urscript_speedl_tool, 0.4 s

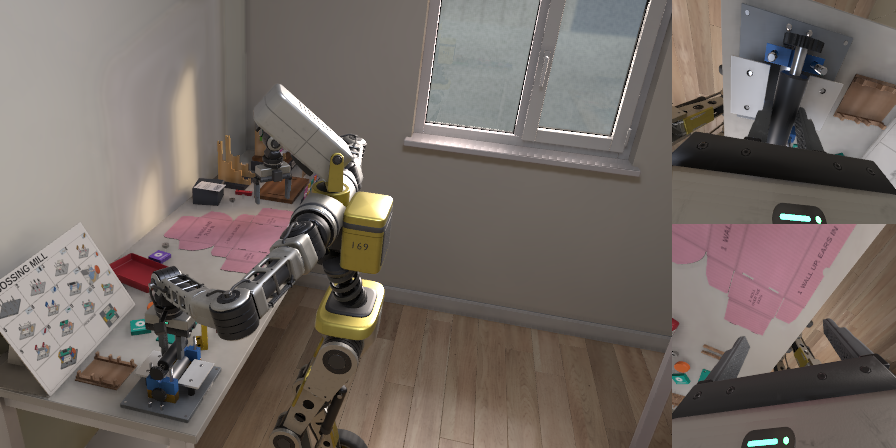R -170 841 1893, 1 100 0, 86 -1 52, 104. L -351 966 1187, 0 100 0, -97 0 23, 31. Base. Camera 1072, 3 44 90, 100 -6 0

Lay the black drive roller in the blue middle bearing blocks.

speedl(in_tool([0.000, 0.000, 0.000, 0.00, 0.00, 0.00]), a=5) # right
rq_move(15) # right
speedl(in_tool([0.001, 0.000, 0.009, 0.00, -0.03, 0.00]), a=5) # left
rq_move(208) # left
set_base([0.000, 0.000, 0.000])
